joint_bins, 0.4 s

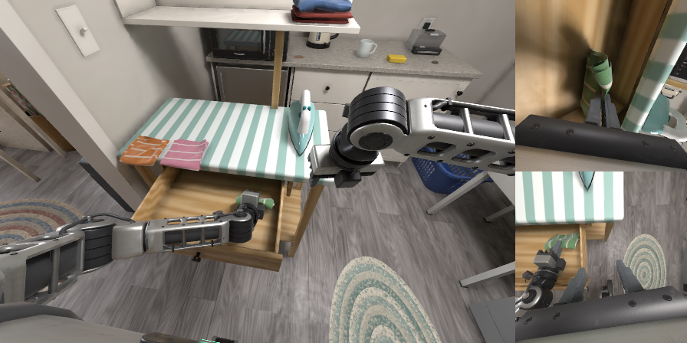R joints 82 37 -86 122 67 -91 73, 407 -102 1018, 30 0 -95, 18 -98 5, 54. L joints 32 26 -80 92 -17 -61 -4, 477 76 791, 78 -5 -62, 62 -4 79, 4. Torso joints 485. Base. Head 9 49. Camera 117 12 1355, 65 10 -75, 15 -99 0

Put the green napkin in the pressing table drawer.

128 128 128 128 128 128 128 126 134 129 130 132 166 120 108 0 128 128 128 128 128 128
